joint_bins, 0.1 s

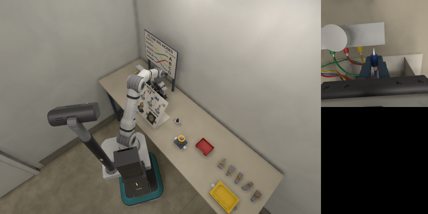R joints 38 28 98 -3 48 -153, 500 -349 1021, 5 -8 -100, -89 -46 -1, 14. Torso joints 527. Base. Camera -489 -99 2195, 55 -15 -82, -25 -97 1

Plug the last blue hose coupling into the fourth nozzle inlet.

128 130 130 128 124 129 1 128 128 128 128
